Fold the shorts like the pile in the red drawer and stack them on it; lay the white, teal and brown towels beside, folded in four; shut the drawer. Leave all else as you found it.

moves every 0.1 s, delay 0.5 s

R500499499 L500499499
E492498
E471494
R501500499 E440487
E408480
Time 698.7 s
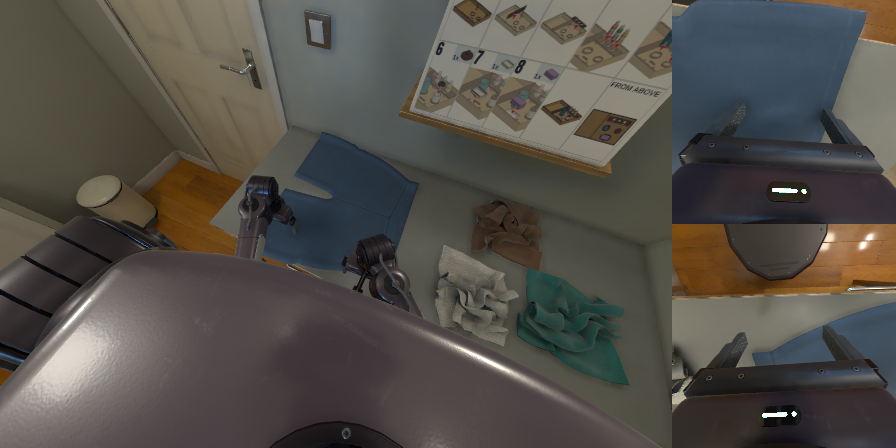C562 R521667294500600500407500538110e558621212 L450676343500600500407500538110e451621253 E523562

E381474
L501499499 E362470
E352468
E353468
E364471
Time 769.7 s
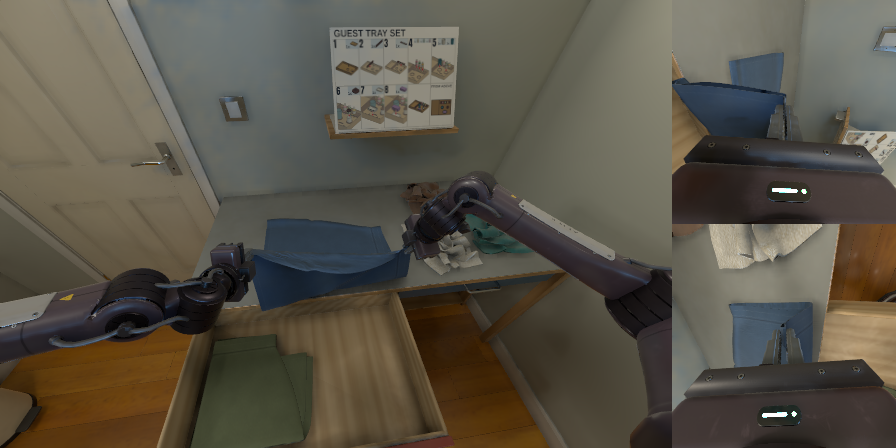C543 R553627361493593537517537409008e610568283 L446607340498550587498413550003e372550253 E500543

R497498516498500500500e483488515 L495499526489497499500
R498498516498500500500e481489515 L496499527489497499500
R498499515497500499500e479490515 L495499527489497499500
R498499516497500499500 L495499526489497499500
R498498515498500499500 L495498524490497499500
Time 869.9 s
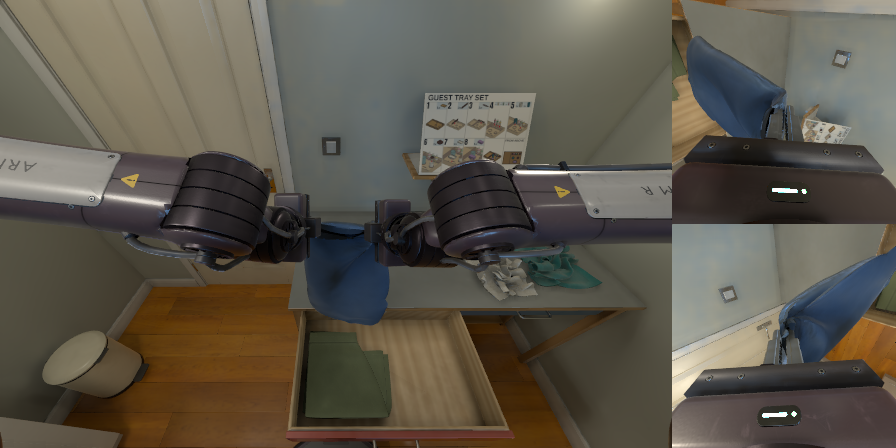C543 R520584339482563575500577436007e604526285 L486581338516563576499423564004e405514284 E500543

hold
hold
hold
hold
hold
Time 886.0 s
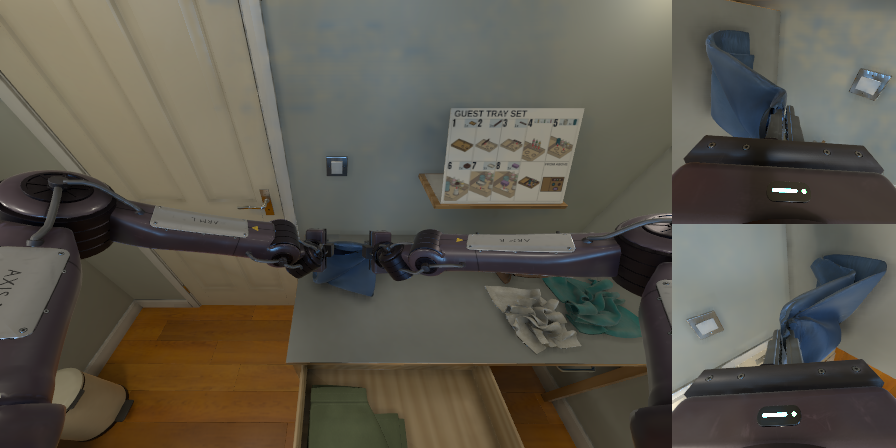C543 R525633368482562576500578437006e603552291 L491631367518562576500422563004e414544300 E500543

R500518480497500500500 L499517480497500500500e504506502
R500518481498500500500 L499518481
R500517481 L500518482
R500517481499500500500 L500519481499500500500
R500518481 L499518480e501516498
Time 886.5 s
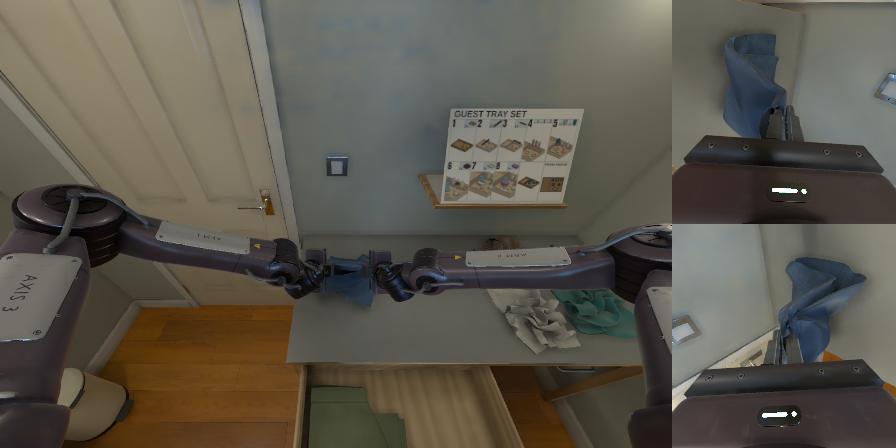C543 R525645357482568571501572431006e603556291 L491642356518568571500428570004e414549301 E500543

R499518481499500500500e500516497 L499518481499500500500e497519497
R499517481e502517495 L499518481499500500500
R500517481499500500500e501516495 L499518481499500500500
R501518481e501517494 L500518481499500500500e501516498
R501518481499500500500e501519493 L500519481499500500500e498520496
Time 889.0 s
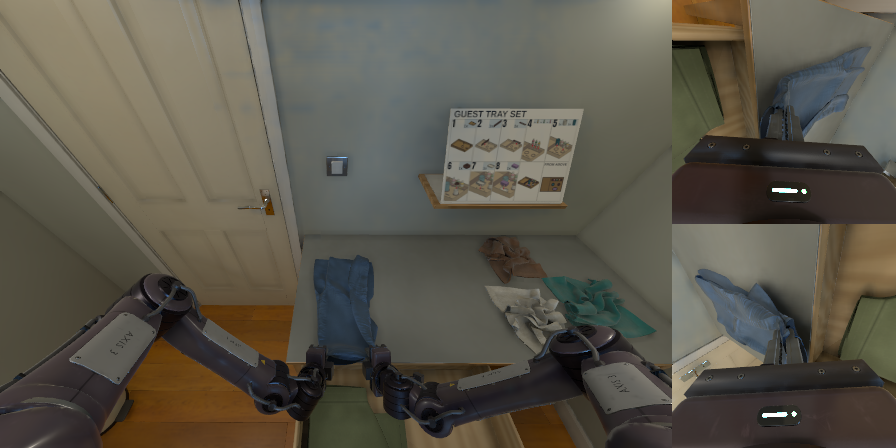C543 R525695310482576563500564423006e601596274 L491695309517576563500436577004e422590293 E500543

R500499499
hold
hold
R500501498501500499500 L500501499
R500503498502500499500 L500503498502500500500e501505496
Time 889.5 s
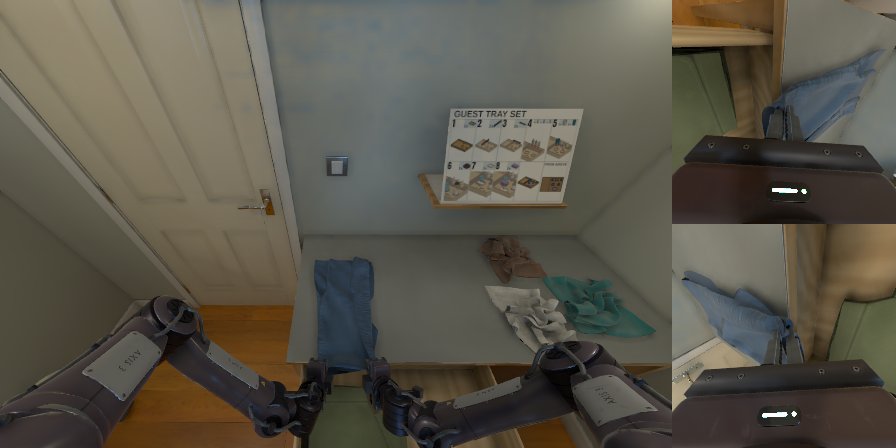C543 R525703304482575563500564423006e598601271 L491703304517575563500436577004e423598288 E500543

R499504497502500500500 L500503498e502507494
R498503497502501500527e496507494 L500503498502500500529e502506494
R499502498 L501501499e501504497
hold
hold
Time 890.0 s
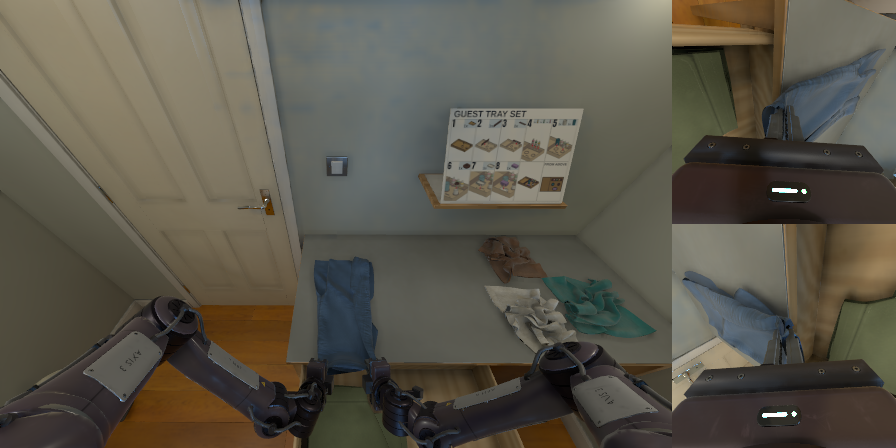C543 R525703304482575564501565424006e598602271 L491703304517575563500436577004e423598288 E500543

hold
hold
R500498498500500500504 L499499498500500500503
R501494492 L498495492e496501498
R502489486500500500503e507498494 L496489486500500500504e493501496
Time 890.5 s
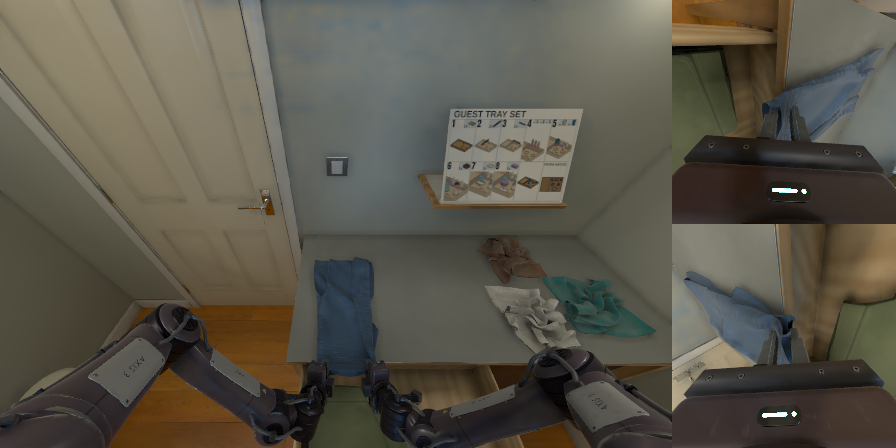C543 R525705304483574566500567425025e596604269 L492705304517574565500434575024e424601286 E500543

R503487484e508499492 L496487483e492502495
R503487484501500500504e508499491 L497487484501500500504e493502495
R503487484e508499491 L496487485e495502495
R503486485e509498489 L496487485e494502496
R508485489499500500500e515494487 L494485489499500499500e490499496
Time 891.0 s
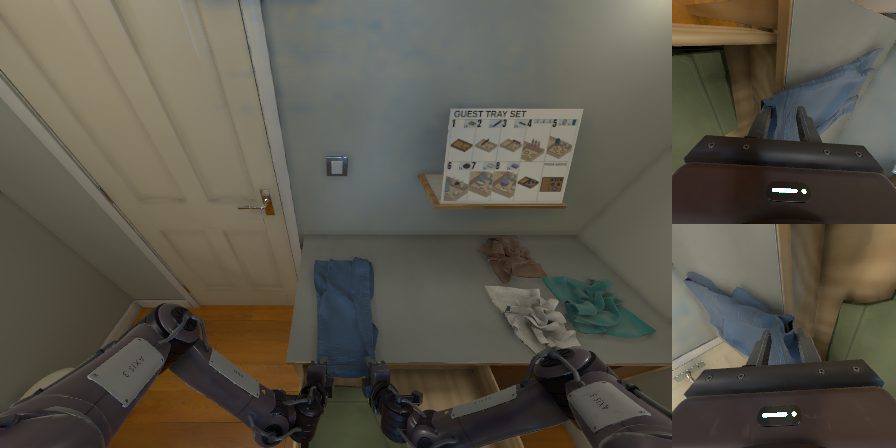C543 R525704302483574565500566425037e597604269 L491704302517574565500434575036e423601285 E500543

R513482494 L492482494e484496496
R516481496499500500500 L491481496499500500500e482495495
R517482496499500500500 L490482495e481495494
R516481496499500500500 L490481496499500500500e481495493
R514482495499500500500e519482489 L491482496499500500500e482495493
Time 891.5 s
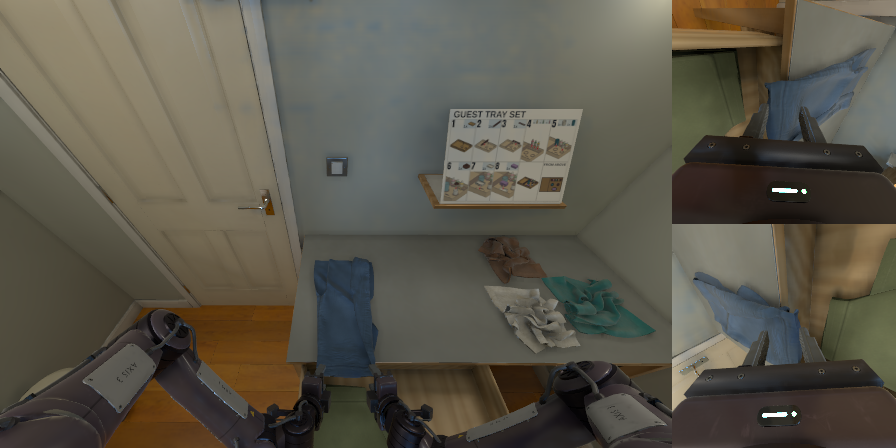C543 R527697294483574566500567425044e602603264 L490697294517574565500434575044e420602283 E500543

R509489497 L495489497e489497495
Le497500498
hold
L499500500
hold
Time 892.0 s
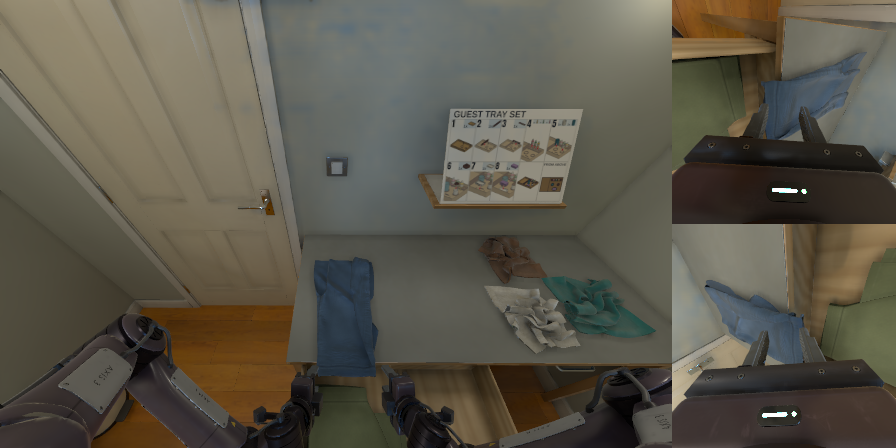C543 R536686292483575564500565424044e612594260 L485686292517575563500436577044e410599280 E500543

hold
R502498507497503504500 L503498506497496496500e486498490
R505496516494507509500 L506496513494491492500e476498480
R507495520493509510500 L505496515493490491500
R506495519493508509500 L505496515493490490500
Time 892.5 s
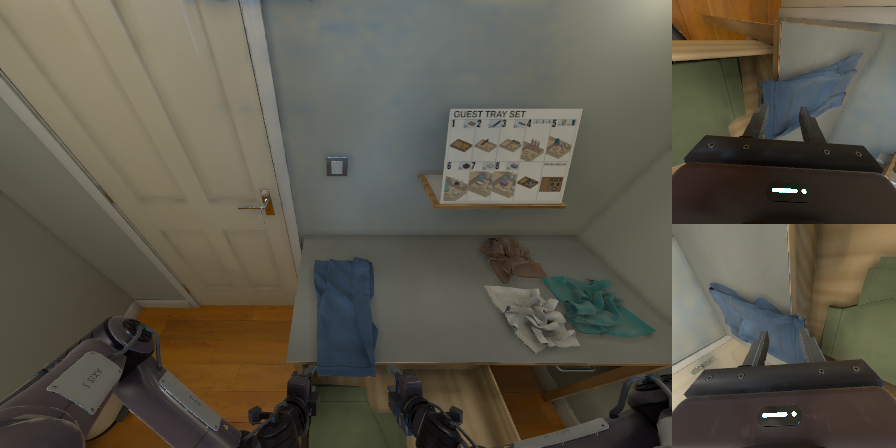C543 R538684291483576563500564423044e615592258 L483684291517576563500436577044e408599279 E500543

R506495519493508509500 L505496516493490490500
R506495519493508510500 L505496516493491491500
R506496519493508510500 L505495515493491491500
R506496519493509509500 L506495514493490491500
R506495519493509509500 L506496514494490491500
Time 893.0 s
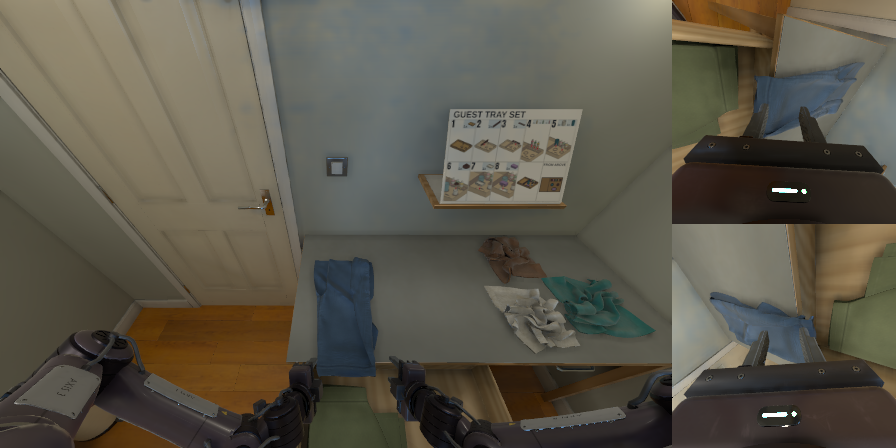C543 R540683298481578559487558420044e619586257 L485683296518578559486442580044e401598273 E500543

R506495519493508510500 L505497515494490491500
R506494519493508510500 L506496516493491491500
R506494519493508509500 L506495515493491491500
R506495520493508509500 L506495515493490491500
R505495519493509509500 L506496515493490491500
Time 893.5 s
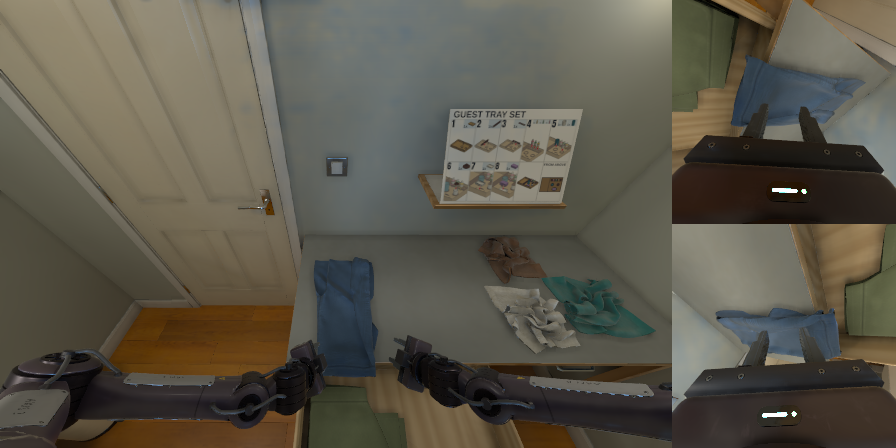C543 R544681309475582552464543417044e623578257 L489681306522582553461458582044e395599265 E500543

R505494519494509509500 L506496515493490490500e507505502
R505494519494508510500 L505496515493490491500
R505495519493508510500 L506495516494490491500
R505495521494509508500 L506496516494491491500
R502499527496511505500e492504516 L508499520496491495500
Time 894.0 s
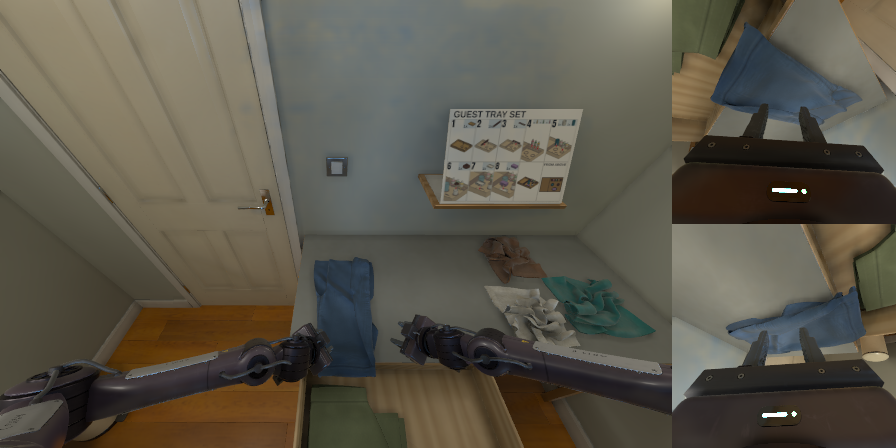C543 R547678320468583545445523419044e624575257 L492679315527584546440477576044e397603262 E500543

R499503533498513502500 L510502524498491499500
R499505536499514500500 L511503527499491500500
R500505536499514499500 L510504527499491501500
R499504535500514499500 L511504526499491501500
R499504535500515499500 L510503525499491501500
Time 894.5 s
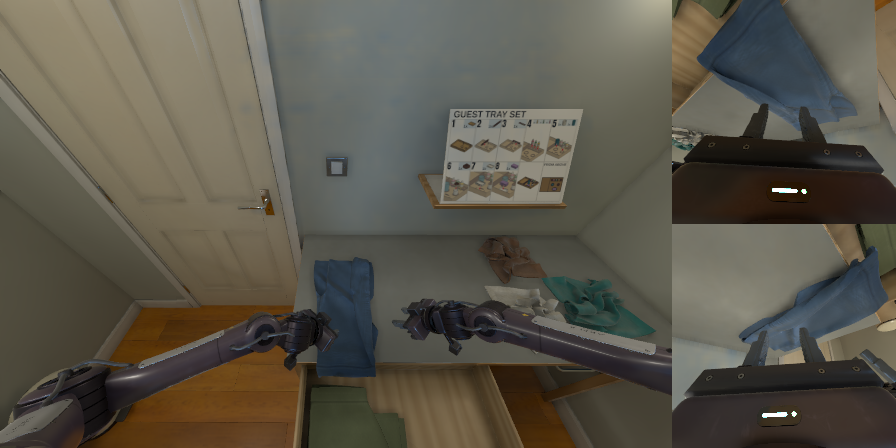C543 R551676332460582541430502429044e623574260 L495677324534585541424499565044e401606262 E500543

R499504535499514499500 L510503525499491500500
R499504535499514499500e475510524 L510503526500491500500
R499504535499515499500e473509524 L510504526500492501500
R499504535499515499500e471510522 L510504526499492501500
R500504535500514499500e468510522 L510503525499491500500
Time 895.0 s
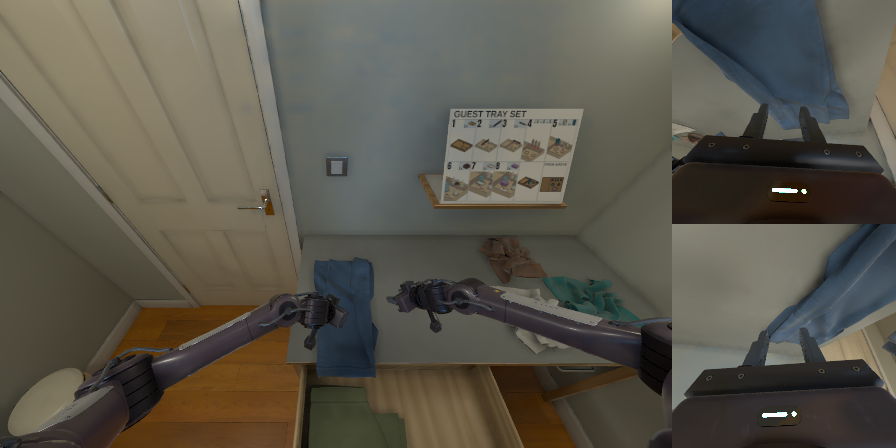C543 R550678351471583548414499450044e615580270 L501679339526586544414501550044e414611268 E500543

R500504535500514499500 L510503525499491500500
R499504534499514499500 L510503525499491501500
R499503531499513500500 L509503523499491501500
R499501518500508500500 L505501513
hold
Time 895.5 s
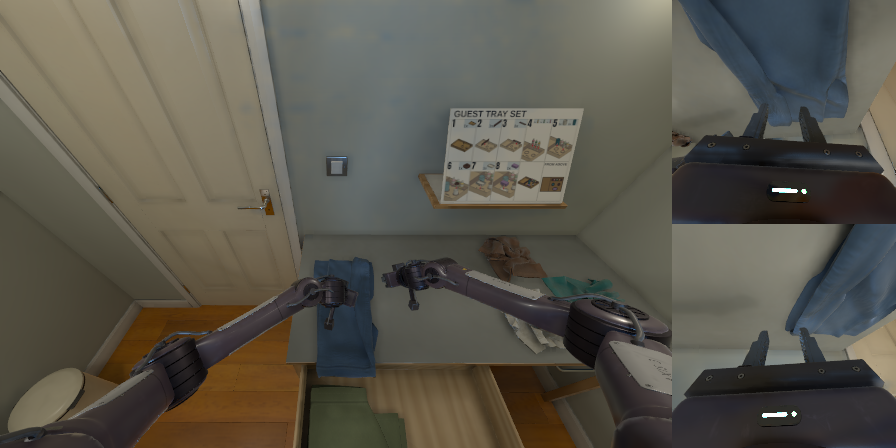C543 R550681372486584552403499476044e601586282 L508682354518587545406500535044e430611276 E500543

L499498498
hold
hold
hold
hold
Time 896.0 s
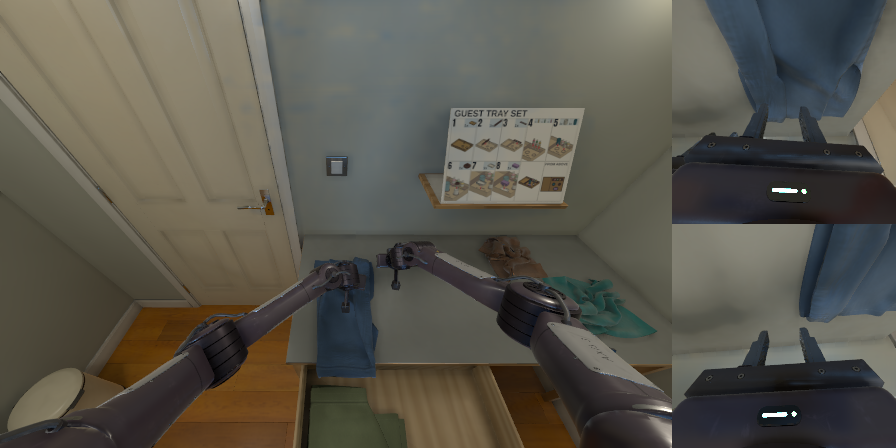C543 R550684389499585553400499499044e583590291 L513684366510589545402500521044e446608281 E500543

R499499499 L499499500
hold
hold
hold
hold
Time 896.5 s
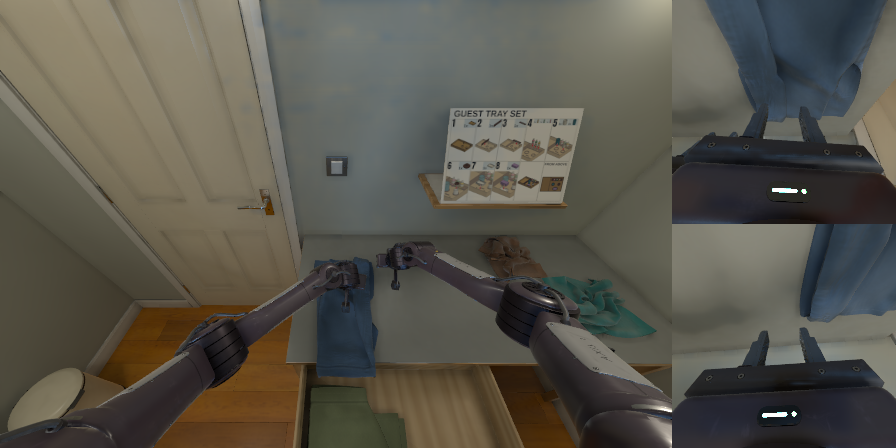C543 R550684389499585553400500499044e583590291 L513684366510588546402500521044e446608282 E500543

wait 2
Re496501503 Le501500504
R499498498e498503503 L499498499e499503504
Re500505502 Le499506503
R499497499e500506502 Le500508502
Re501507502 Le499510501
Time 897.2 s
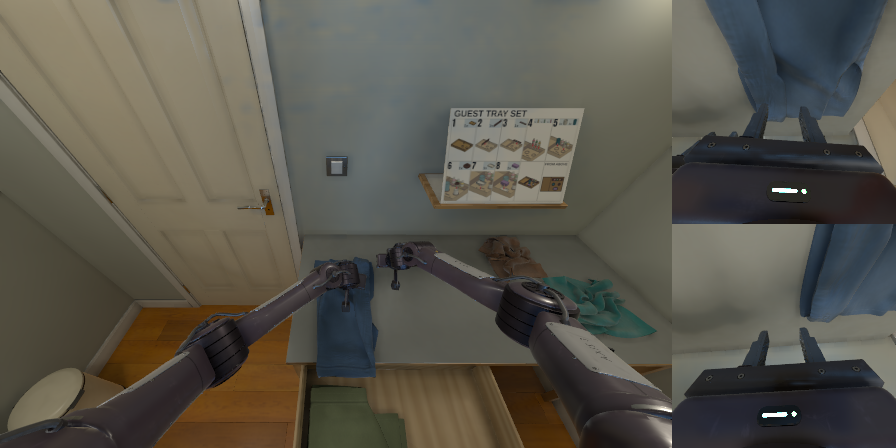C543 R551684389499585553400500499044e583590291 L513684367510588546402500521044e446608282 E500543

Re502508502 Le499511502
R499498499e502509502 Le499513502
Re502510502 Le499514502
Re503511502 Le499515501
Re503512502 L499498499e500517501
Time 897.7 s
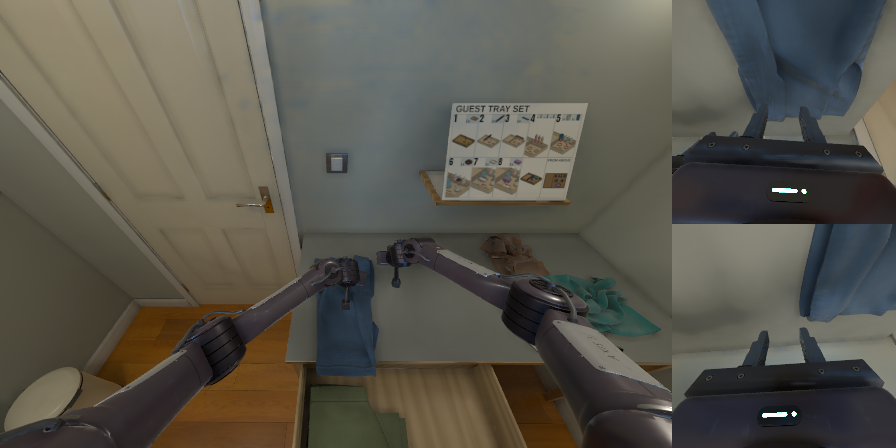C543 R550680389499585553400500499044e585588291 L513679367510588546402500521044e444606283 E500543

Re503513502 Le501518501
Re502513502 Le501518502
Re502513502 Le502518502
Re502513502 Le503518501
Re501513503 Le504518501
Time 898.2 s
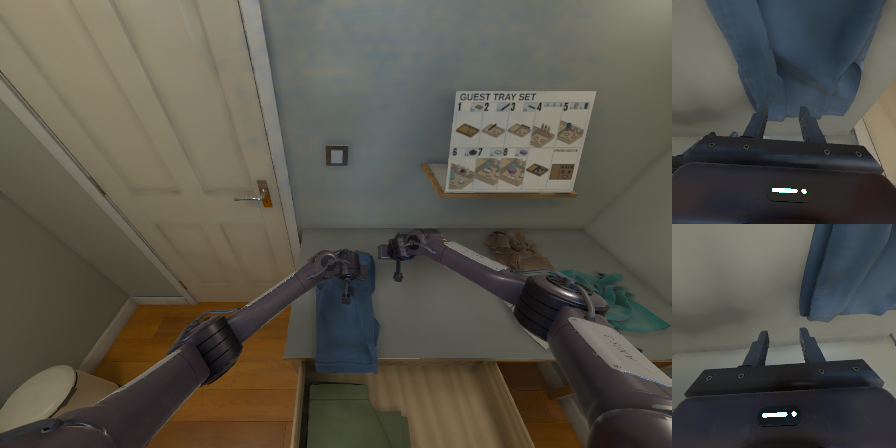C543 R550671389499585553400500499044e589584291 L513671367510588546402500521044e443606283 E500543

Re501513503 Le504518502
Re501513503 Le505519502
Re500514503 Le506519501
Re499513503 Le506518501
Re499513503 Le507517502
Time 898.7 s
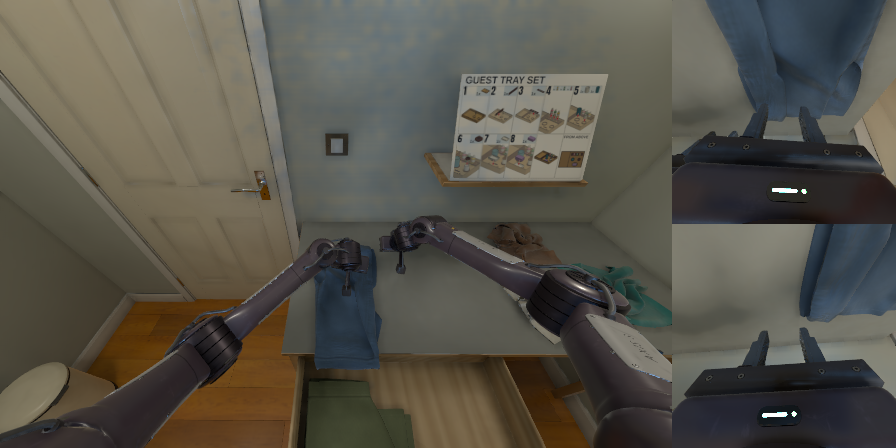C543 R550660389499585553400500499044e593580291 L513660367510588546402500521044e442606283 E500543

Re499513503 Le508518502
Re499513504 Le509518501
Re498513504 Le509517501
Re498512504 Le509516502
Re498512504 Le510516502
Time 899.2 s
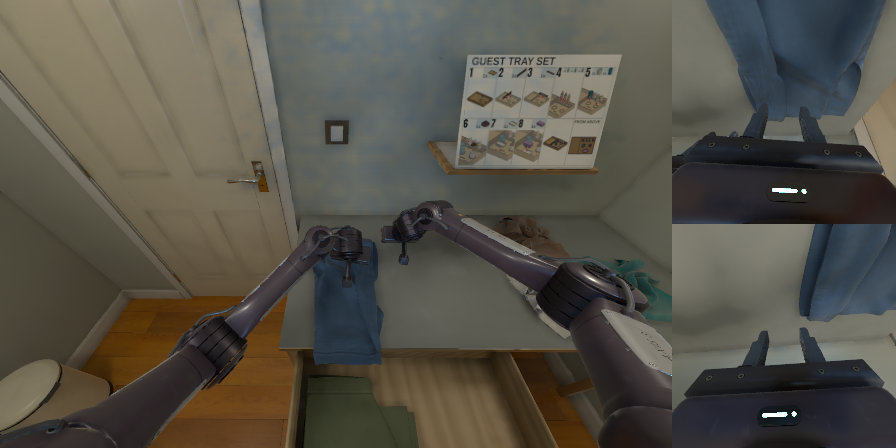C543 R550649389499585553400500499044e595576291 L513648367510588546402500521044e445606282 E500543

Re498513504 Le511516502
Re498512504 Le511516502
Re497511504 Le510515501
Re497509504 L499500499e508511502
Re497507503 Le505507503
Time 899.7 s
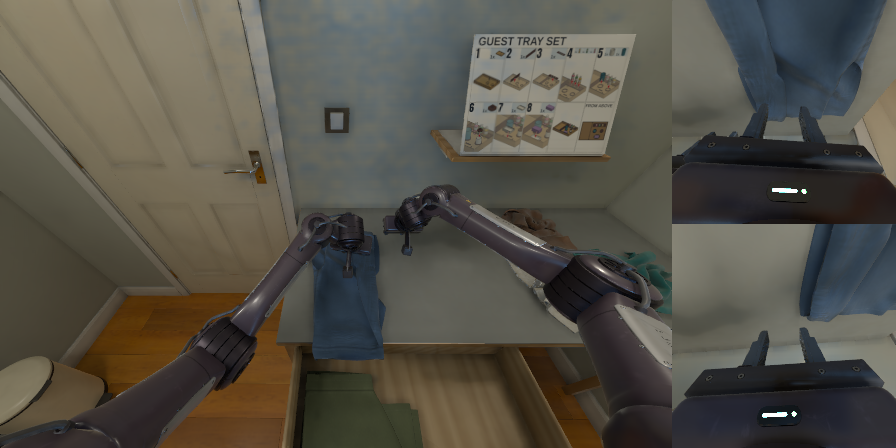C543 R550638389499585553400500499044e596572292 L513638367510588546402500521044e449606282 E500543

R499500499e497505503 Le504505502
Re497503503
L499500498
hold
hold
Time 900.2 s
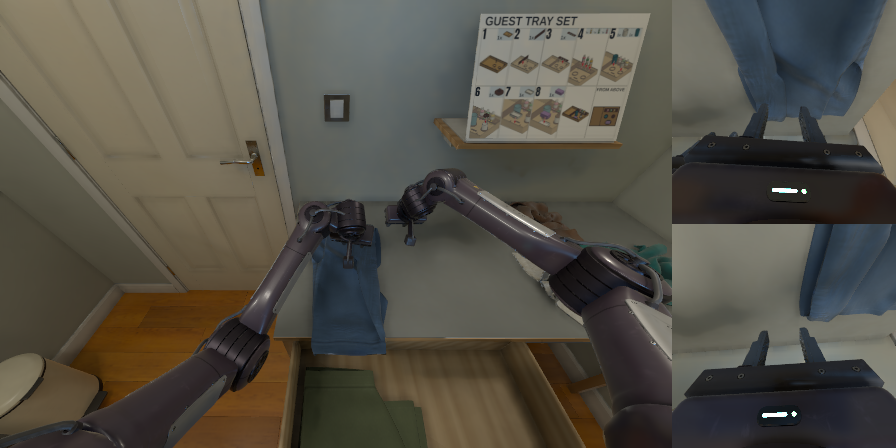C543 R550629389499585553400500499044e597569293 L513629367510588546402500521044e456606282 E500543

hold
R496507504500501500497 L489506491499499500489
R493512508 L481511485497499501500
R494508505 L486508489e502511489
Le500507494
R500499499 L500499499500500500500e498504495
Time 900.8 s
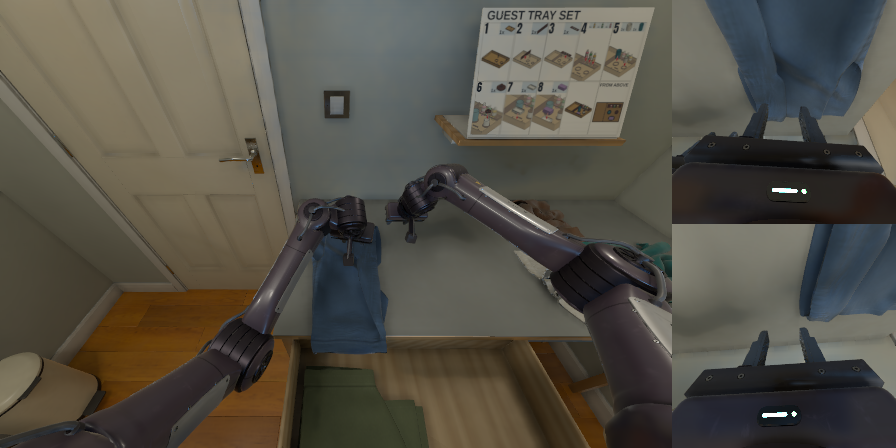C543 R550627389499585553400500499044e597568293 L513627367510588546402500521044e458607281 E500543

Le496503496
hold
Le496503496
R497501500 L496501497500500500489
R495506504 L488506490498500500500
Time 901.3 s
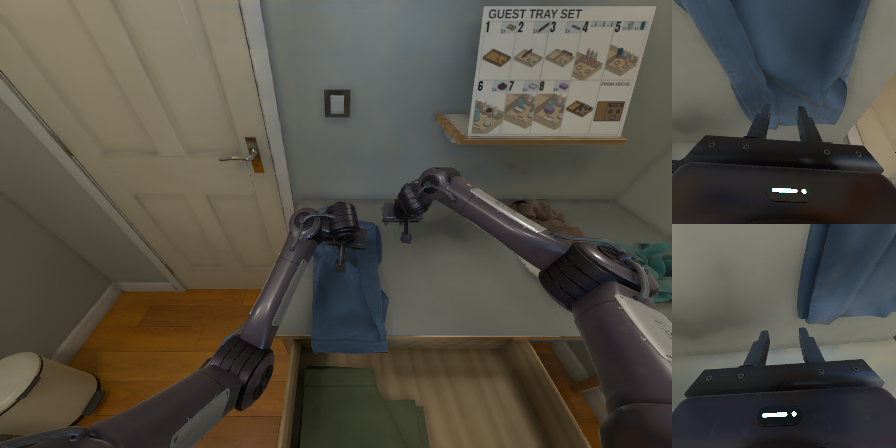C543 R549630392500585553400500500041e594569295 L508629363509590543402500520033e459611276 E500543

R493512509500500499497 L481511484496500500489
R491515511 L478514482496500501500
R490515511 L477514482496500501489
R491514511500500500495 L477513482496500501500e495510481
R493514510 L480513483496500501500e493508483
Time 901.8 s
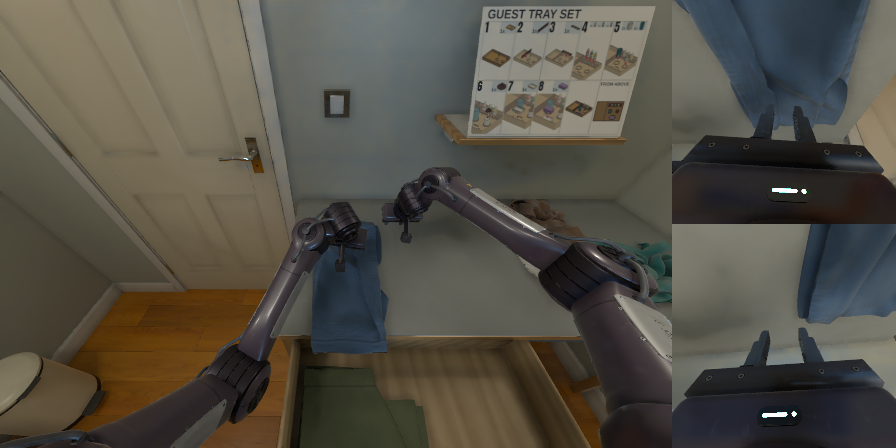C543 R549630392500585553400500500041e594569295 L508630363509590543402500520022e457614272 E500543

R495512506 L488513488
R498511502 L495512494
R500510501501500500500 L499511497
R500510500 L500511496
R499510500 L499511496
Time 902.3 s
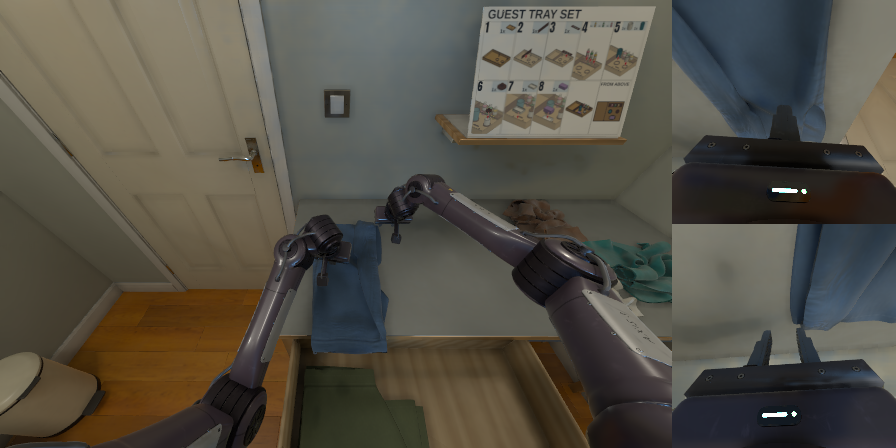C543 R544638399500585552400500500035e585572299 L496637354508593536402500520000e456620261 E500543

R498510500 L498510497
R495505499 L498507498
R494501499 L499503498
R494499499 L500501499
R494499498 L500501499
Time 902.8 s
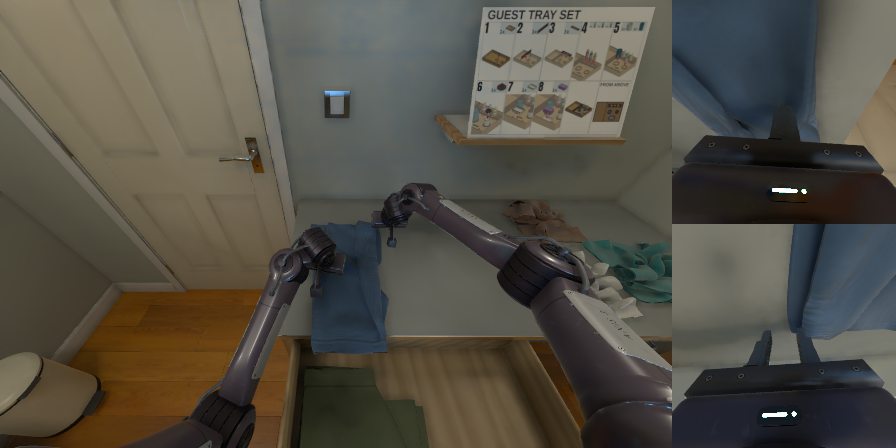C543 R543645401500585553400500500035e581574300 L493644350507594534402500520000e452622257 E500543

hold
R498499499
hold
hold
hold
